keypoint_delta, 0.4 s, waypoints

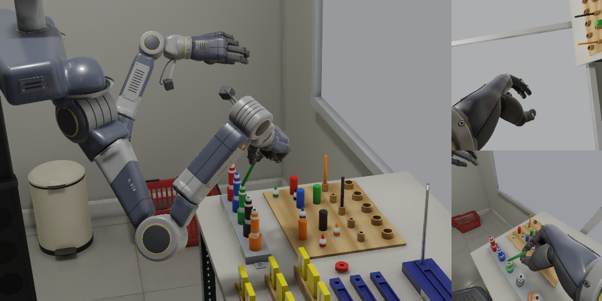R 45 704 1526, -31 86 41, 77 -3 64, 0, tips 15 36 124, 16 54 126, 6 45 62, -10 43 56, -22 41 51. L 10 582 1900, 69 41 59, -72 34 61, 33, tips 15 -22 124, 24 -71 125, 6 -71 125, -10 -40 66, -21 -39 59. Base. Camera 905, -2 41 91, 100 4 0

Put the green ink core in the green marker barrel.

R490493512507509482514509488t501512496i502488496m500500500r500500500l500500500 L500500500503498497496501502t500500500i500500500m500500500r500500500l500500500 B500500500
